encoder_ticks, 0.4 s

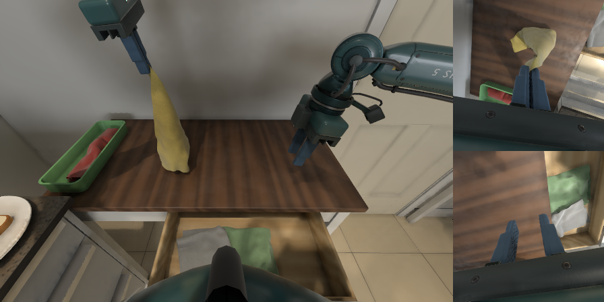R joints 109 50 -97 112 -71 84 -29, 414 -161 999, -1 18 -98, -100 0 1, 30. L joints 129 36 -102 85 114 -92 -41, 503 170 1164, 22 -9 -97, -98 -2 -22, 2. Torso joints 345. Base. Head 0 42. Camera 113 0 1280, 74 0 -67, 0 -100 0
3283,2612,946,3317,1240,3000,1720,30,3519,2457,885,3011,3348,1001,1579,2,345,0,0,2048,2048,2525

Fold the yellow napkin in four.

3259,2654,961,3340,1246,2938,1730,30,3541,2433,861,2985,3379,995,1732,3,346,0,0,2048,2048,2525
